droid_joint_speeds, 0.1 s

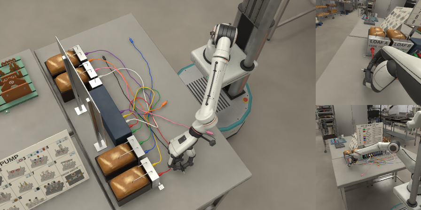R joints -45 36 76 -50 39 87, 678 539 34, 13 42 -90, 96 -28 0, 0, tips 25 52 155, 26 79 156, 9 62 92, -14 58 81, -31 59 74. Torso joints 351. Base. Camera 1111 930 1583, -29 -42 -86, -86 51 4

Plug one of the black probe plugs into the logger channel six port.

[-0.19, -0.08, 0.09, 0.18, -0.16, -0.21, 1.00, 0.000, 0.000, 0.000, 0.000, -0.009, -0.002, 0.000, 0.012, -0.011, 0.000, 0.000, 0.000, 0.000, 0.000, 0.000, 0.000, 0.000, 0.000, 0.00]
